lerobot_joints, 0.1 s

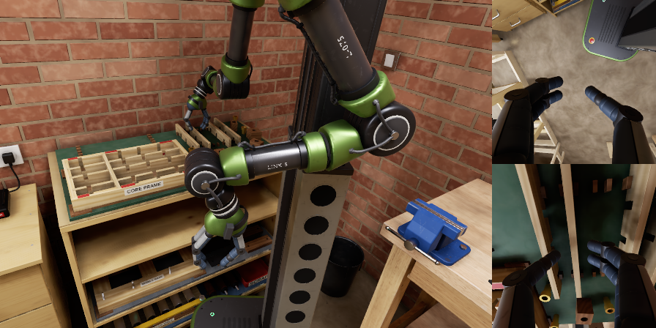R joints 74 11 75 39 -96 76, 264 -616 932, 0 0 -100, -86 -50 0, 39, tips 0 -29 146, 12 28 147, -12 28 147. L joints 9 -48 128 0 -108 0, 134 228 971, 20 3 -98, -97 -15 -21, 32, tips 0 25 145, 12 -24 146, -12 -24 146. Torso joints 838. Base. Camera 111 739 1513, -6 -87 -49, -100 2 7
{"right_j1.pos": 74.1, "right_j2.pos": 10.9, "right_j3.pos": 74.8, "right_j4.pos": 38.9, "right_j5.pos": -95.8, "right_j6.pos": 76.1, "right_grip.pos": 31, "right_thumb_x.pos": 0.0, "right_thumb_y.pos": -28.6, "right_thumb_z.pos": 145.6, "right_index_x.pos": 11.5, "right_index_y.pos": 27.9, "right_index_z.pos": 147.0, "right_middle_x.pos": -11.5, "right_middle_y.pos": 27.7, "right_middle_z.pos": 146.8, "left_j1.pos": 8.5, "left_j2.pos": -47.9, "left_j3.pos": 127.8, "left_j4.pos": 0.0, "left_j5.pos": -108.0, "left_j6.pos": 0.0, "left_grip.pos": 26, "left_thumb_x.pos": 0.0, "left_thumb_y.pos": 25.2, "left_thumb_z.pos": 145.4, "left_index_x.pos": 11.5, "left_index_y.pos": -24.1, "left_index_z.pos": 146.1, "left_middle_x.pos": -11.5, "left_middle_y.pos": -24.1, "left_middle_z.pos": 146.1, "t1.pos": 838.0, "forward.pos": 0.0, "left.pos": 0.0, "turn_left.pos": 0.0}

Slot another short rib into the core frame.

{"right_j1.pos": 74.2, "right_j2.pos": 11.3, "right_j3.pos": 71.9, "right_j4.pos": 38.7, "right_j5.pos": -93.8, "right_j6.pos": 74.4, "right_grip.pos": 22, "right_thumb_x.pos": 0.0, "right_thumb_y.pos": -23.7, "right_thumb_z.pos": 145.6, "right_index_x.pos": 11.5, "right_index_y.pos": 22.1, "right_index_z.pos": 147.0, "right_middle_x.pos": -11.5, "right_middle_y.pos": 21.8, "right_middle_z.pos": 146.8, "left_j1.pos": 8.5, "left_j2.pos": -47.9, "left_j3.pos": 127.8, "left_j4.pos": 0.0, "left_j5.pos": -108.0, "left_j6.pos": 0.0, "left_grip.pos": 26, "left_thumb_x.pos": 0.0, "left_thumb_y.pos": 25.2, "left_thumb_z.pos": 145.3, "left_index_x.pos": 11.5, "left_index_y.pos": -24.5, "left_index_z.pos": 146.2, "left_middle_x.pos": -11.5, "left_middle_y.pos": -24.5, "left_middle_z.pos": 146.2, "t1.pos": 837.9, "forward.pos": 0.2, "left.pos": -0.1, "turn_left.pos": 0.0}
